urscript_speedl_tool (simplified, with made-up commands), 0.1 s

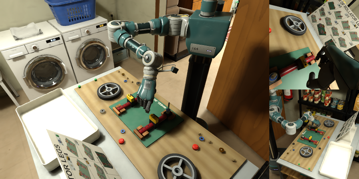R 43 583 567, 0 100 1, -31 1 -95, 25, tips 17 19 106, 16 75 108, 6 43 74, -10 41 65, -21 39 57. Base. Camera 703, -3 64 77, 100 5 0

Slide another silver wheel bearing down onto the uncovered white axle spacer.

speedl(in_tool([-0.119, 0.082, 0.032, 0.03, 0.01, -0.70]), a=5)
rq_move(189)
set_thumb([0.000, 0.000, 0.000])
set_index([0.000, 0.000, 0.000])
set_middle([0.000, 0.000, 0.000])
set_ring([0.000, 0.000, 0.000])
set_little([0.000, 0.000, 0.000])
set_base([0.000, 0.000, 0.00])
